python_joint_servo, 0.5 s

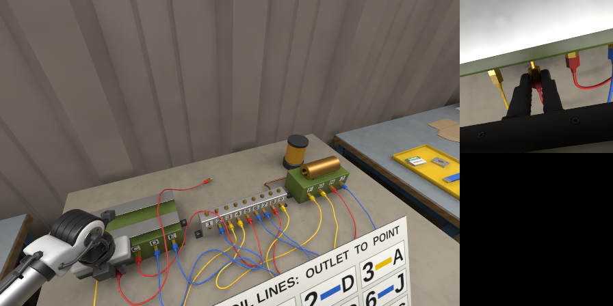R joints -91 88 94 132 -82 -83 -42, 586 148 54, 11 0 -99, 0 -100 0, 14. Torso joints 674. Base. Camera 250 -32 629, 74 -30 -61, -37 -93 0
arm.servo_j([-1.586, 1.541, 1.645, 2.312, -1.425, -1.456, -0.731])
arm.gripper.move(0.014)
torso.move(0.674)
base.move(0.000, 0.000, 0.000)

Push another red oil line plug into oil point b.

arm.servo_j([-1.541, 1.537, 1.635, 2.259, -1.425, -1.457, -0.721])
arm.gripper.move(0.000)
